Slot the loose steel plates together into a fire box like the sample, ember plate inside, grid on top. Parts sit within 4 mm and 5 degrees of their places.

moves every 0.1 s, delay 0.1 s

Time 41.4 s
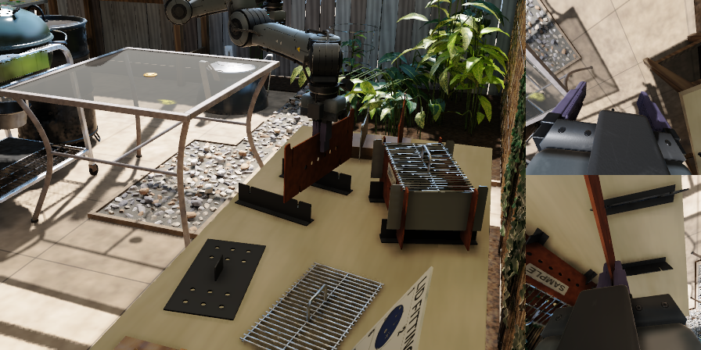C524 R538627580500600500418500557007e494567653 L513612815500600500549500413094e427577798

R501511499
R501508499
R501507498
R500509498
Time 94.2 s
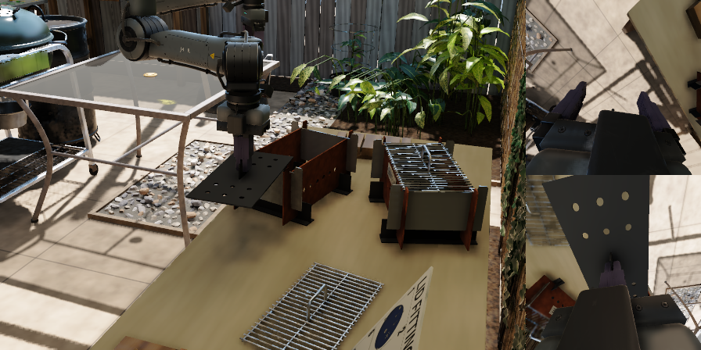C524 R494617528500600500406500535003e435562586 L495598721500600500533500406094e407562718

R521498545501505499500
R522498545501505500500
R522497543500505500500
R522497544500505500500
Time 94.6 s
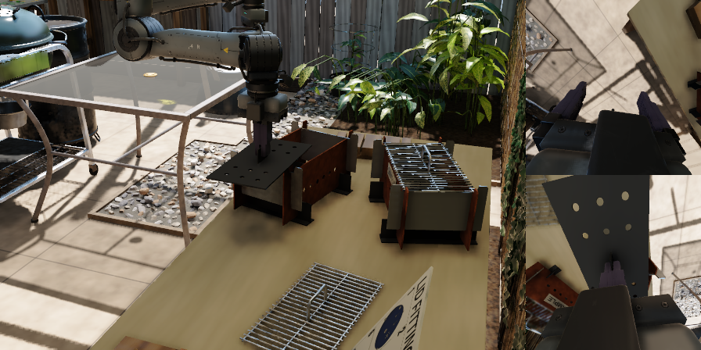C524 R504617548500600500410500543003e432563588 L495598721500600500533500406094e407562719

R521498545500505500500
R521498544500504500500
R521498542501504500500
R519499536501504500500
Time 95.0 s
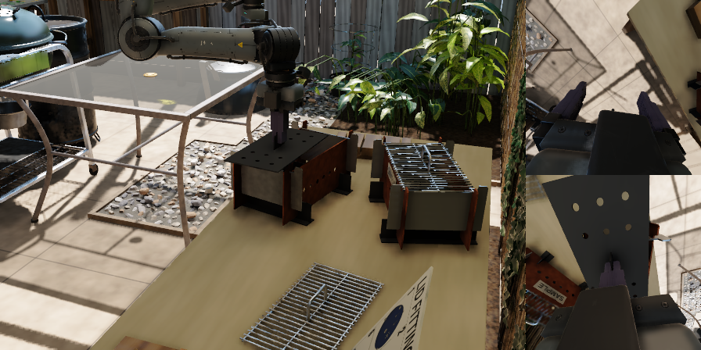C524 R513617568500600500413500550003e435562588 L495598721500600500533500406094e407562719

R516500531500504500500
R514504529500503499500
R514508528500503499500
R511511522
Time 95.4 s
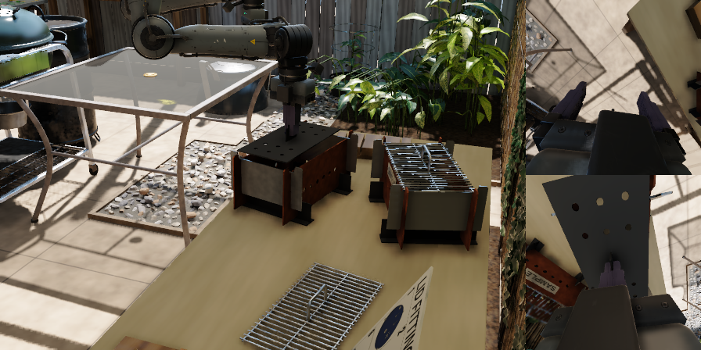C524 R520618583500600500417500555003e441562592 L495598720500600500533500406094e407562719

R507510512500501500500
R502505504
R501500500
R501498499
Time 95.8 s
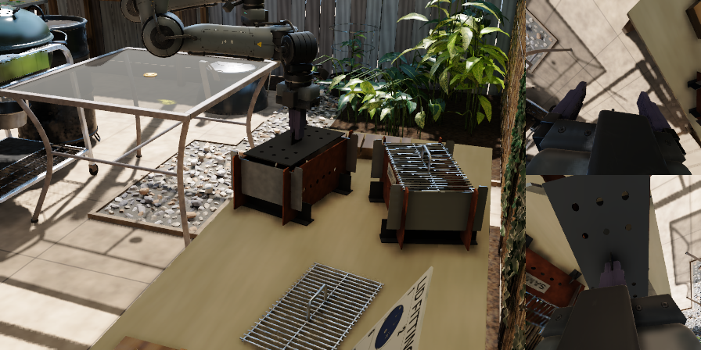C524 R523623590500600500418500557003e444562601 L495598721500600500533500406094e407562719

hold
R501498500
hold
hold
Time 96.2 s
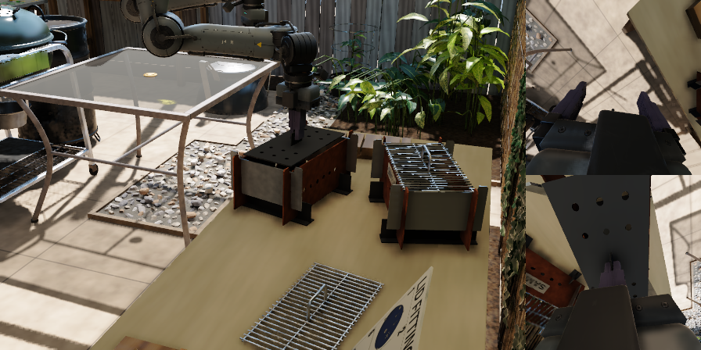C524 R523624590501600500418500557003e444562601 L495598720500600500533500406094e407562718

hold
hold
hold
R501498500
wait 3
R502503500500501500500
R502508501
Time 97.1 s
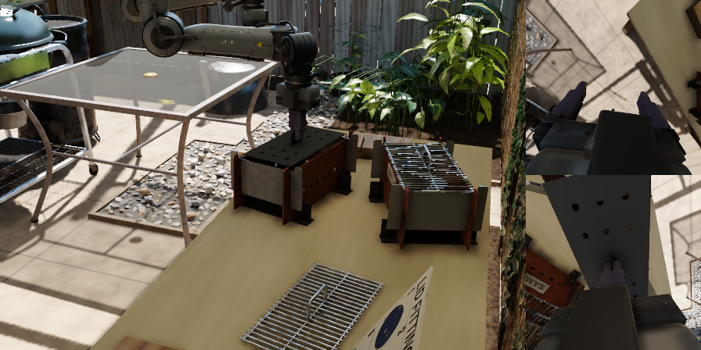C524 R524624590501600500418500557003e444562601 L495598720500600500533500406094e407562718

R501510501
R500512499
R500515499
R501519500
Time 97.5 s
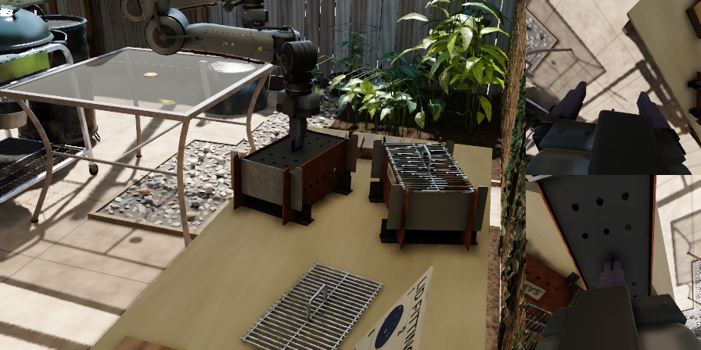C524 R524629590500600500418500558003e446562609 L495598720500600500533500406094e407562719

R501521500
R500521500
R500520500
R500519500
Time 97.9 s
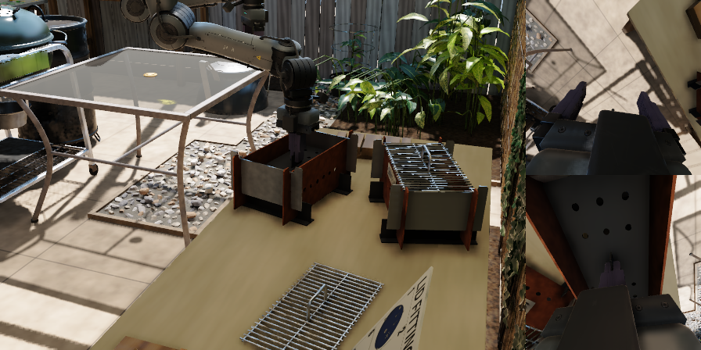C524 R524640590500600500418500558003e448560617 L495598720500600500533500406094e407562719

R501514500
R501508499
R501502499
hold
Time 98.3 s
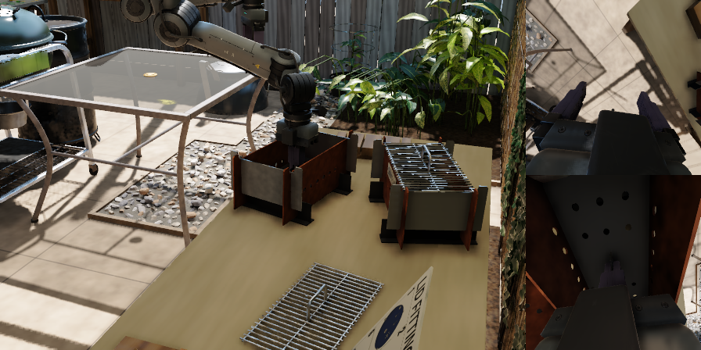C524 R524647590500600500418500558003e450559620 L495598721500600500533500406094e407562718

hold
R500501499500500500527
hold
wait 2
R500501500
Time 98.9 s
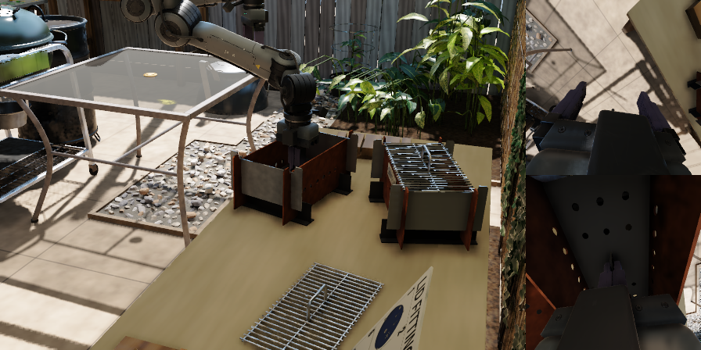C524 R524647590500600500418500558012e451559620 L495598720500600500533500406094e407562718

hold
R500498500
R500489495
R499478490499500499500
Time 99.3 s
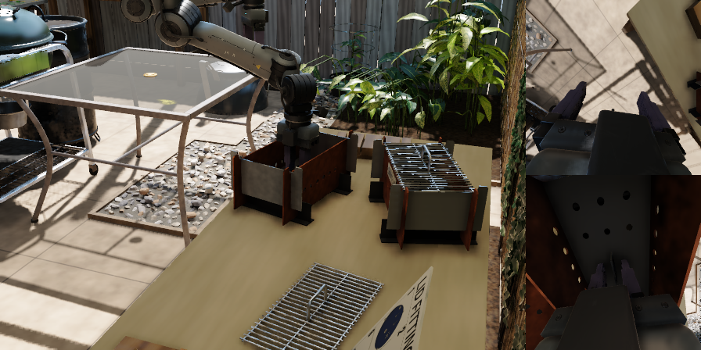C524 R524647590500600500418500558030e451559620 L495598720500600500533500406094e407562718

R500467485
R500461481499500499500e487507473
R501461473498500497500
R499465467498499497500
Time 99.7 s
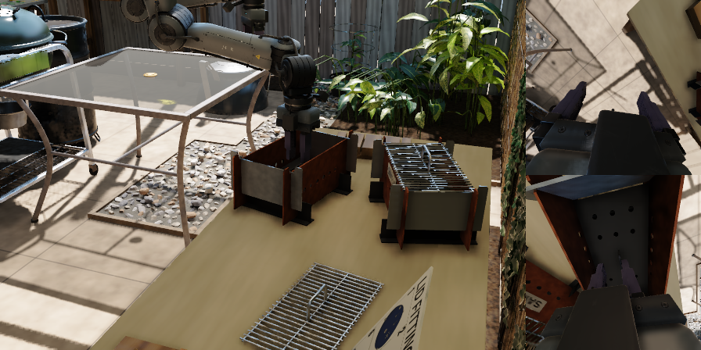C524 R524634584502600499418503558030e446561612 L495598721500600500533500406094e407562718

R500474460498499496500
R501481454497499495500
R500485452496499495500
R500487452496499496500
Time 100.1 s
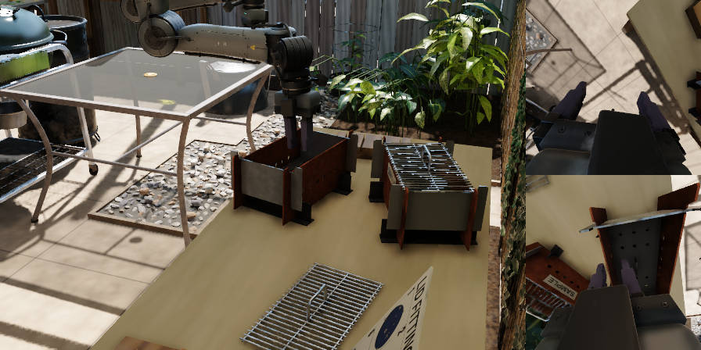C524 R524621566509599495418511556030e443563603 L495598720500600500533500406094e407562718

R500490452496499495500
R501492450496500495500
R500494450496500495500
R500493449496499494500
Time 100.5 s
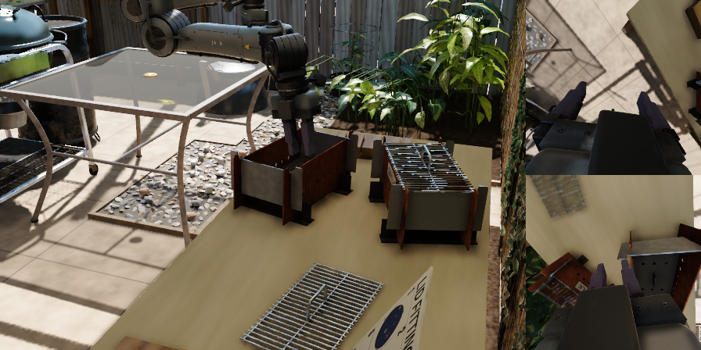C524 R524617545516598489419520555030e447562602 L495598720500600500533500406094e407562718

R500494450496499494500
R501494450496499495500
R501493450496499495500
R500493449496499494500
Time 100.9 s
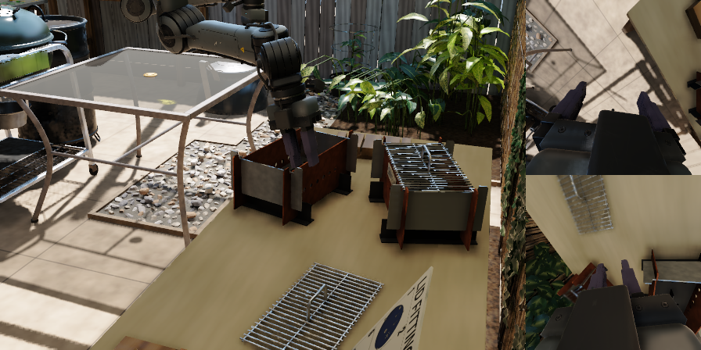C524 R524614522525596484420529552030e456559600 L495598720500600500533500406094e407562718

R500493450496500494500
R500493450496500495500
R500493449496499495500
R500493450496499494500
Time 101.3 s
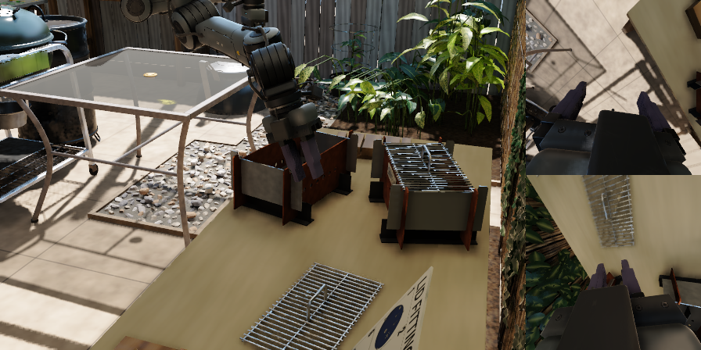C524 R524611499533592479422539549030e466554590 L495598720500600500533500406094e407562718

R500493452496499494500
R500493456497499495500
R500495467498500497500
R501497478498500498500
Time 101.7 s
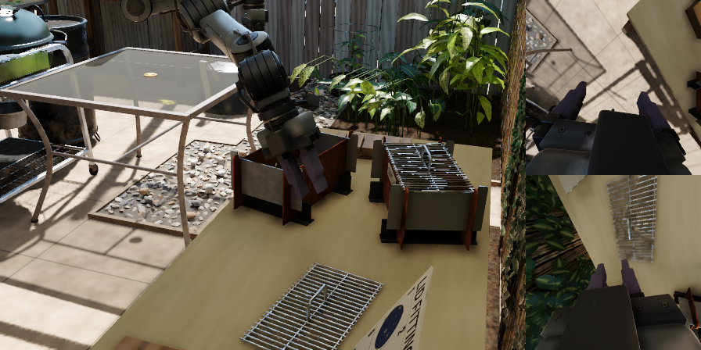C524 R524608478541588475425548546030e472547576 L495598720500600500533500406094e407562718

R500499490
hold
hold
hold
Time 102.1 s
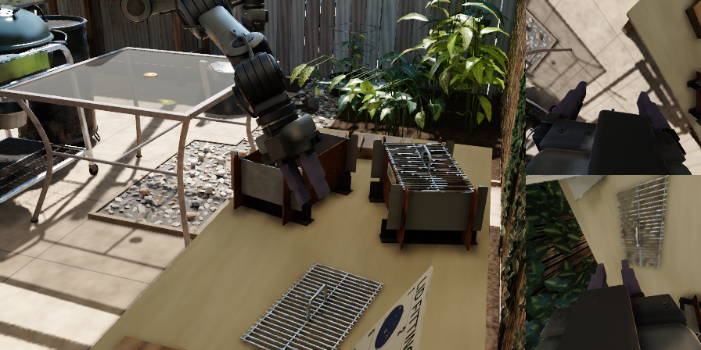C524 R524607472543587474426550545030e472545571 L495598720500600500533500406094e407562718

hold
hold
hold
R499500500
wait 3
R500502500 L500501500
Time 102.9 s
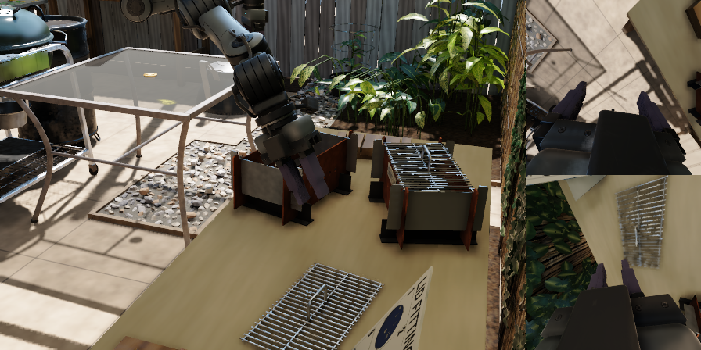C524 R524607472542587474426550545030e472545571 L495598720500600500533500406094e407562718

R500506500e499508501 L500506500e500506500
R500511500e499515501 L500512500e500513500
R500518501e500519501 L499518500e500519500
R500522500e500520500 L500522500e500520500
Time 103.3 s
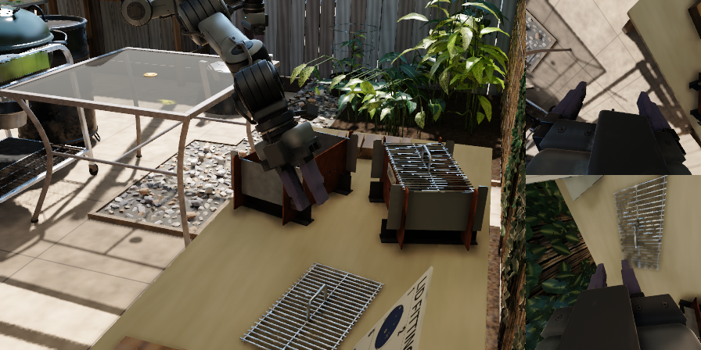C524 R524611472542587474426550545030e472548571 L495602720500600500533500406094e407564718

R500526500e500520499 L500526500e499521500
R500524500e500520500 L500524500e499520500
R500520500e500520501 L500520500e500520500
R500519500e500520501 L501519500e500520500
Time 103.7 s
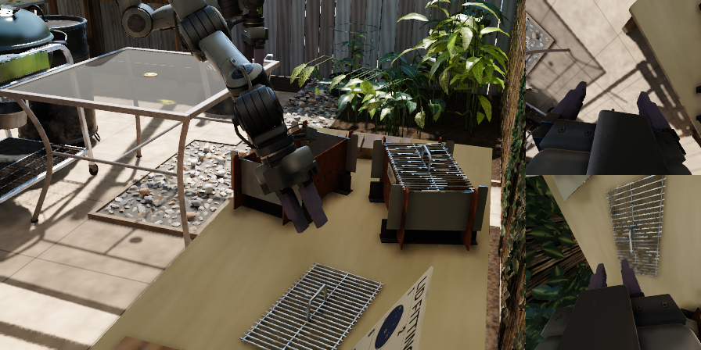C524 R524622472542587474426550545030e472557571 L495612720500600500533500406094e406574718

R500520500e500520500 L500520500e500520500
R500520500e500520500 L500520500e500520500
R500520500e500520500 L500520500e500520500
R500519500e500520501 L500519500e500520500
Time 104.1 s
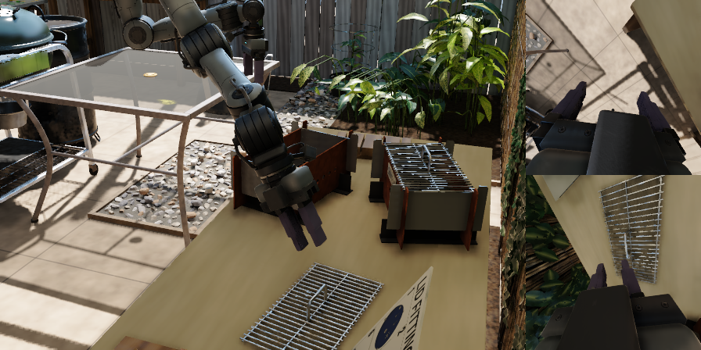C524 R524631472542587474426550545030e472566571 L495621720500600500533500406094e406583718

R500520500e500520500 L500520500e500520500
R500520500e500520500 L500520500e500520500
R500519500e500520501 L500519500e500520500
R500518500e500520501 L500519500e500520500
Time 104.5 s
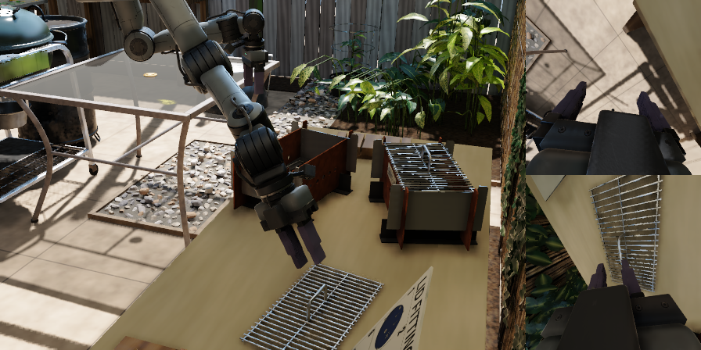C524 R524640472542587474426550545030e472575571 L495630720500600500533500406094e406592718

R501518500e500520501 L500518500e500520500
R500515500e500521501 L500514500e501520500
R500508500e500514501 L500508500e501513500
R500503500
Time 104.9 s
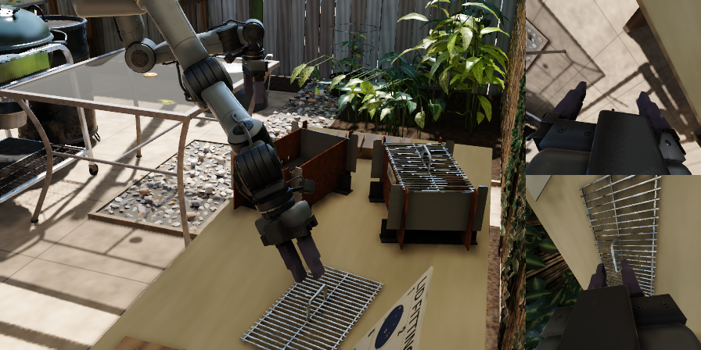C524 R524647472542587474426550545030e472584571 L495637720500600500533500406094e407601718

hold
hold
hold
hold
R504506498
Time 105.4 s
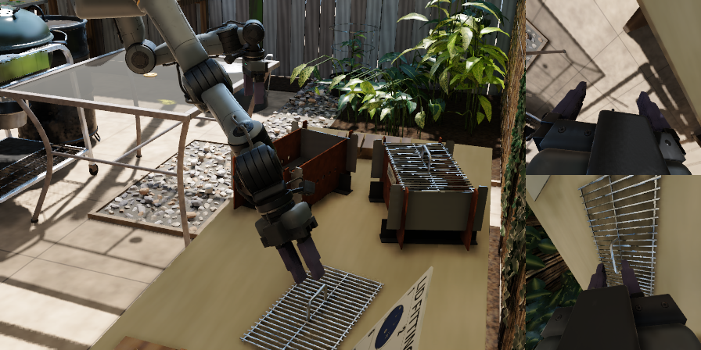C524 R524647472542587474426550545030e472585571 L495638720500600500533500406094e407602718

R507512496500501499500
R508515495
R508516496
R506514496
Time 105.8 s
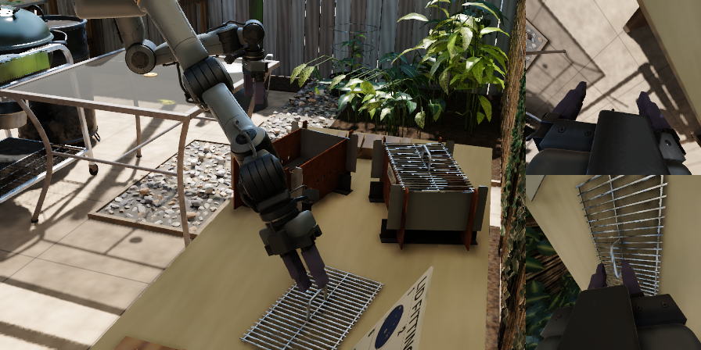C524 R526652471543586474427550546030e472583568 L495638720500600500533500406094e407602718

R504511497
R503505498
hold
hold
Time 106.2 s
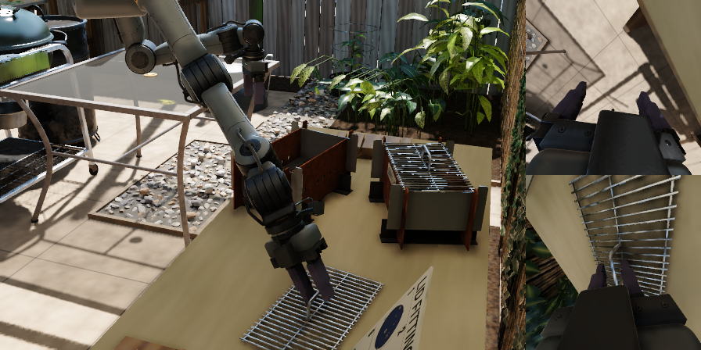C524 R528657469543586474427550546030e472581563 L495638720500600500533500406094e407602718

R500500500500500500470
hold
hold
hold
hold
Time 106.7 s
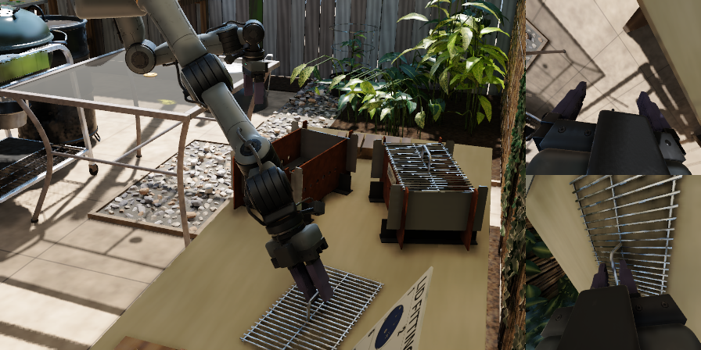C524 R529656469543586474427550546016e472581563 L495638720500600500533500406094e407602718

hold
hold
hold
R500493500
R500485500500500500500
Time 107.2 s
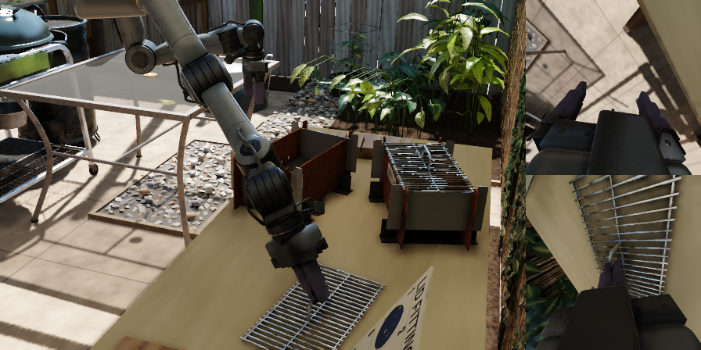C524 R528656469543586474427550546005e472581563 L495638720500600500533500406094e407602718

R500478499
R500476499
R500480500
R500486500
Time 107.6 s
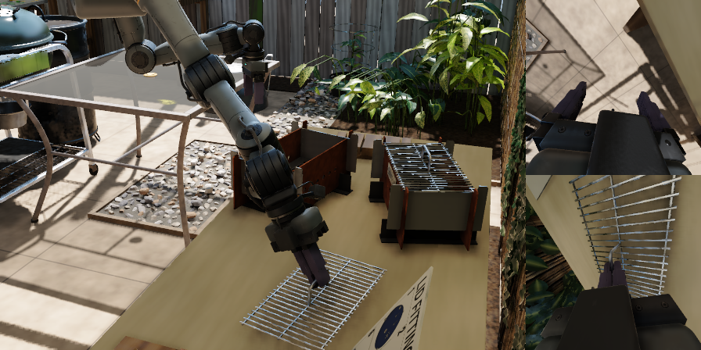C524 R528647469543586474426550545005e473582566 L495638720500600500533500406094e407602718

hold
R501498499
hold
hold
hold
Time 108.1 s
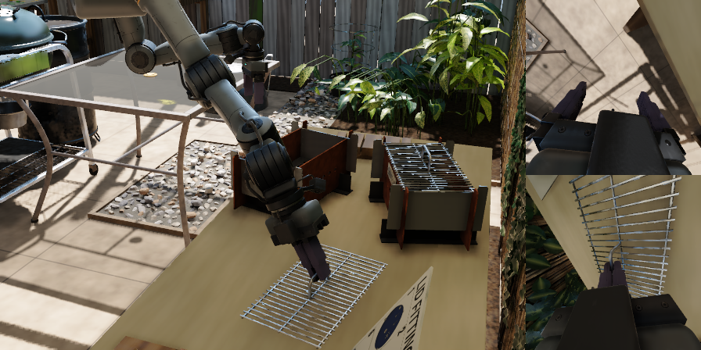C524 R529645469543586474427550545005e474582567 L495638721500600500533500406094e407602718

hold
R499491508
R499483518
R500476529
R500470535
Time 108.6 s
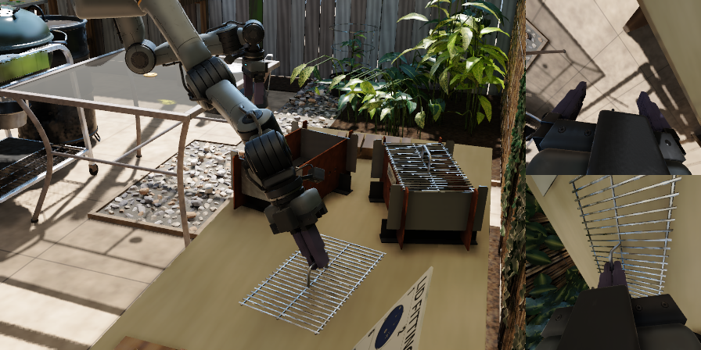C524 R528640475543586474427550545005e474584572 L495638720500600500533500406094e407602718

R499467537500501500500
R499467537
R499467538
R499468538
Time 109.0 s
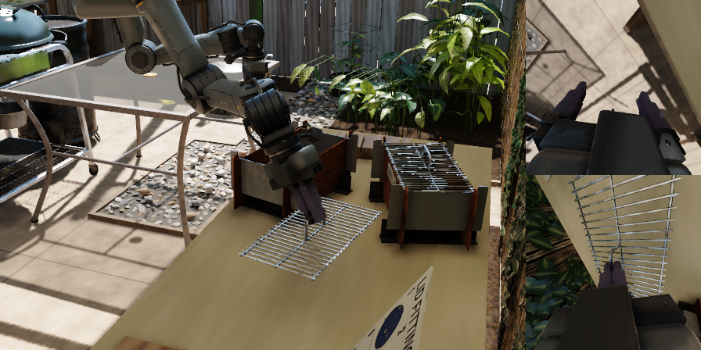C524 R528625491542586473427550546005e470592586 L495638721500600500533500406094e407602718

R499471541500500500500
R499476544500501500500
R499486547
R498495549
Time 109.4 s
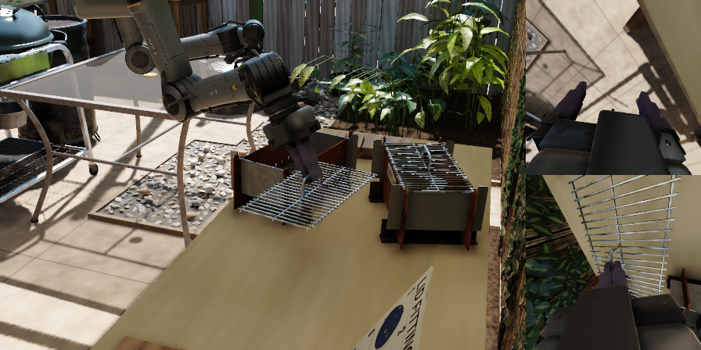C524 R527614510542586472428551547005e457598590 L495638720500600500533500406094e407602718

R498498551
R499499551500501500500
R499499550
R498499549
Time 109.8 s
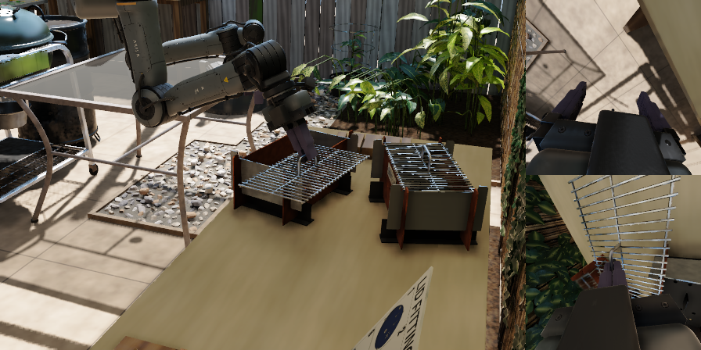C524 R527613533542586471428551548005e439602590 L495638721500600500533500406094e407602718

R499499550501500499500
R499499551
R499500551500500500500e484483450
R498500550
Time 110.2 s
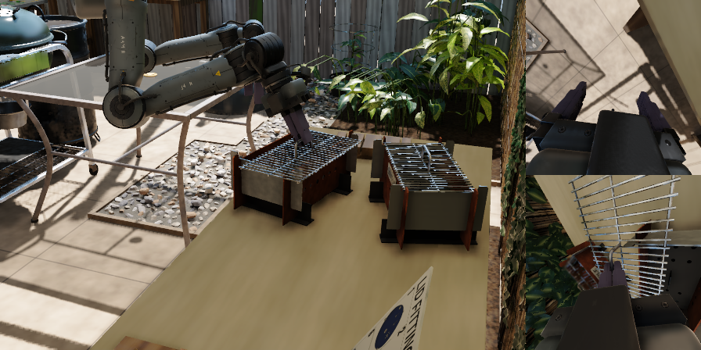C524 R526613555542586471429551548005e425600576 L495638721500600500533500406094e407602718

R498500549501500500500
R499500549
R499505545500501500500
R498508539
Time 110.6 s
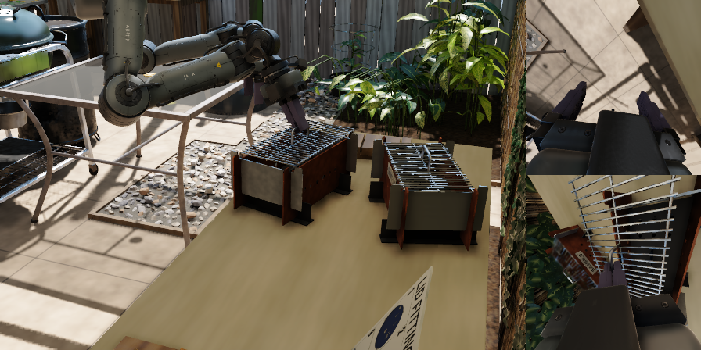C524 R526614577542586471429551549005e428589553 L495638720500600500533500406094e407602718

R498508529
R499505519
R500503510
R500500504
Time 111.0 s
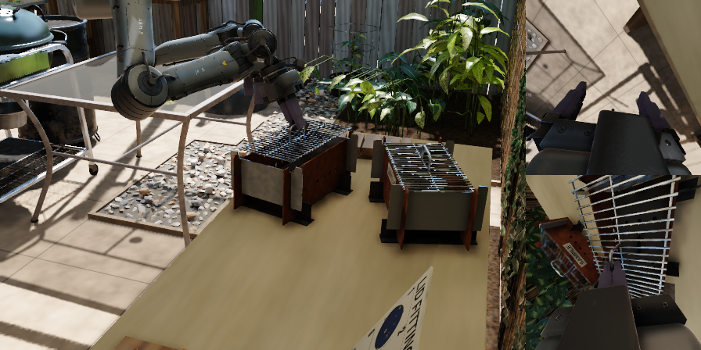C524 R525617588542586471429551549005e439583546 L495638721500600500533500406094e407602719

hold
hold
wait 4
R500503500501500501500
R499506500501500502500
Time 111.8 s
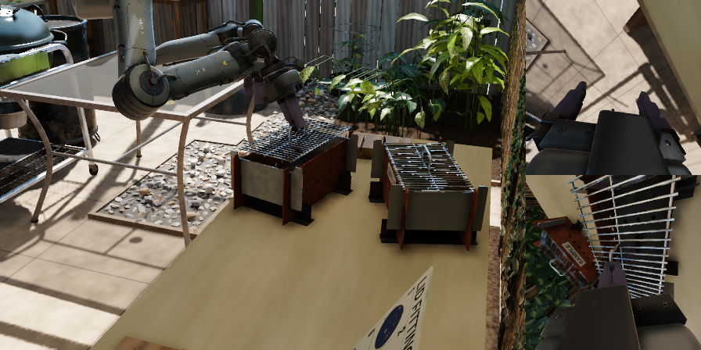C524 R525617589542586471429551549005e439583546 L495638720500600500533500406094e407602718

R499507501
R500506500
R500506499
R500506500
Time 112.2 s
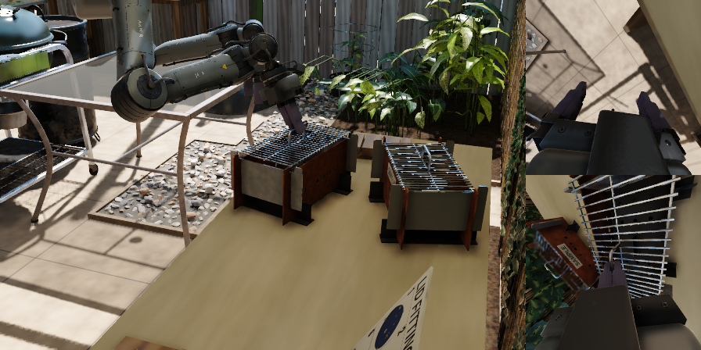C524 R525620589540587472429549550005e438585549 L495638720500600500533500406094e407602718

R500506501
R500505500
hold
hold
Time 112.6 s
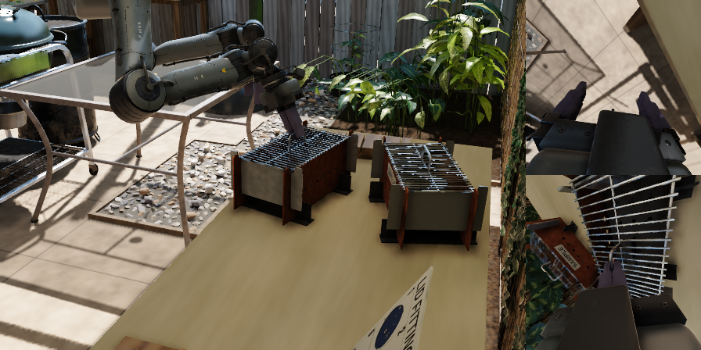C524 R525623589540587472429549550005e437585549 L495638720500600500533500406094e407602718

R499502500
hold
R500502500500500501525 L500500500
hold
hold
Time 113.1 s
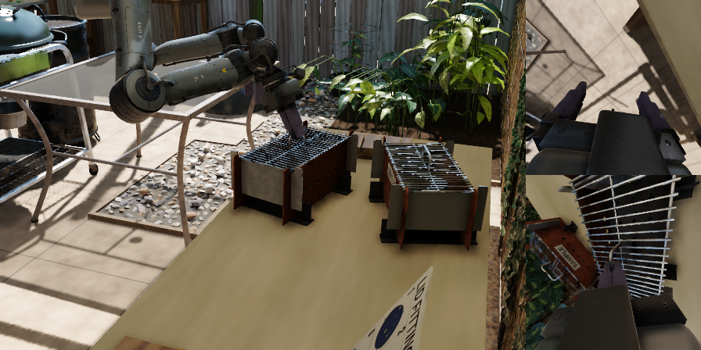C524 R525623589540587472428549550005e437586550 L495638720500600500533500406094e407602718

hold
hold
hold
R499498500
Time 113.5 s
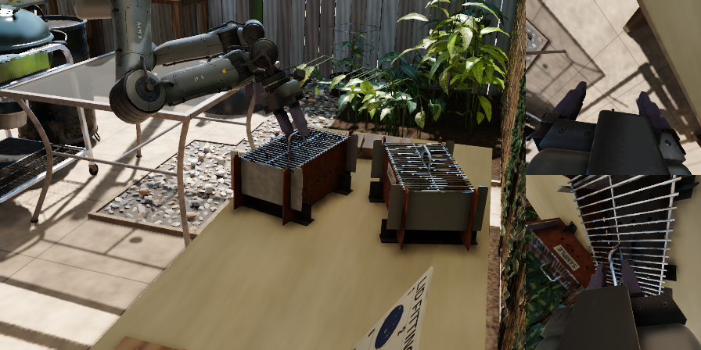C524 R525623589540587472428549550030e437586550 L495638720500600500533500406094e407602718

R495490503
R490480506500500500540
R488473506500499500540
R488471502500500500540
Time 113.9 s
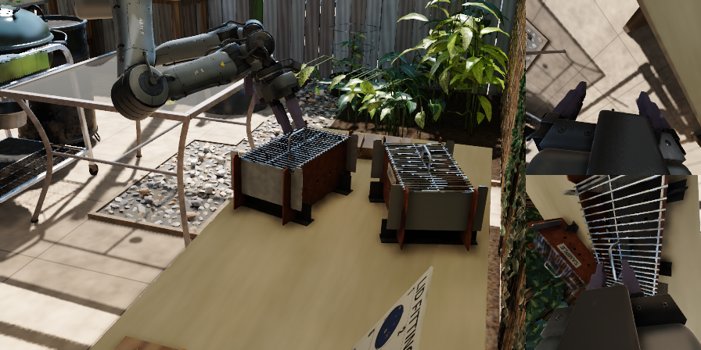C524 R522617591540587472428549550030e439583546 L495638720500600500533500406094e407602718

R491476490500500500540
R495481476500500500540
R496483464500500500537
R498482456500500500500
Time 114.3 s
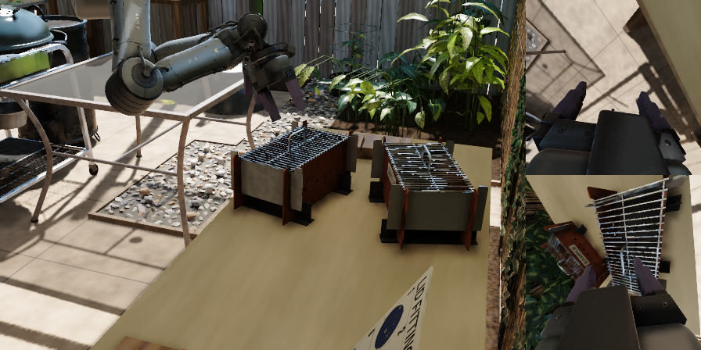C524 R518607584540587472428549549078e437578541 L495638720500600500533500406094e407602718

R498482453
R498482452
R498482452
R498483456
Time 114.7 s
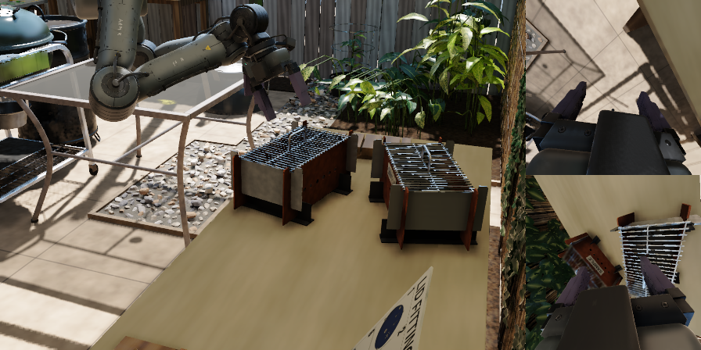C524 R517599563540587473428549550094e425583546 L495638720500600500533500406094e407602718

R499487466
R500492477
R500496489
R500499497
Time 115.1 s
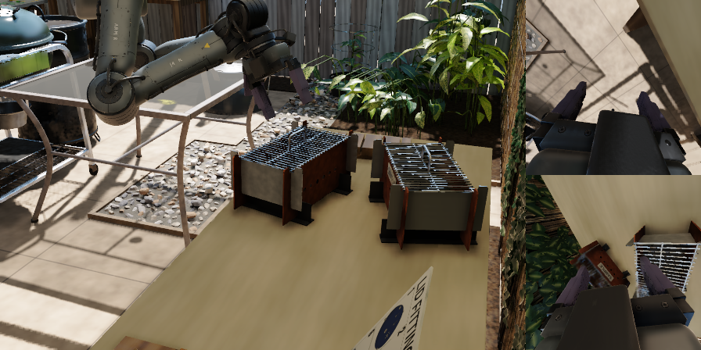C524 R516593550541587473428549549094e423587552 L495638720500600500533500406094e407602718

hold
hold
hold
hold
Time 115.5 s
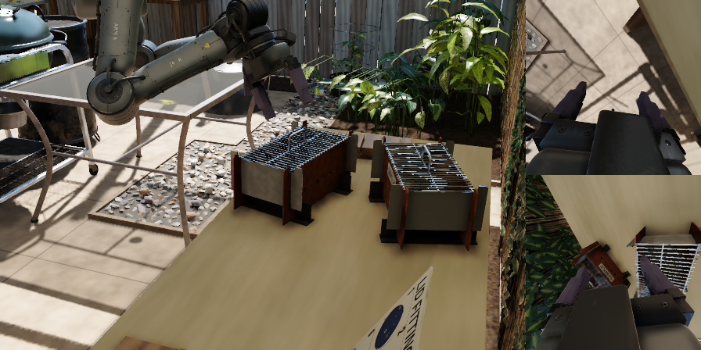C524 R516593550540587472428549549094e424587552 L495638720500600500533500406094e407602718

hold
hold
hold
hold
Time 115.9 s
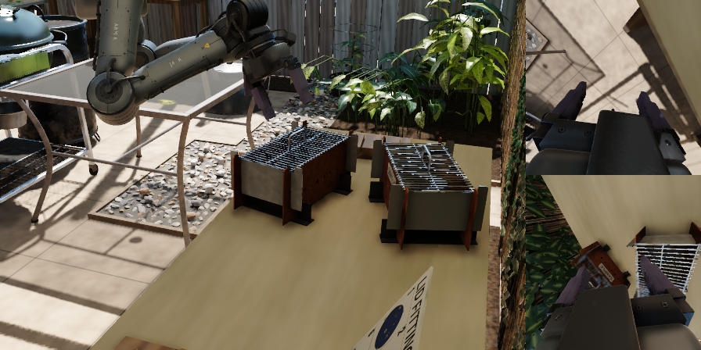C524 R516593550540587472428549549094e423587552 L495638720500600500533500406094e407602718

done
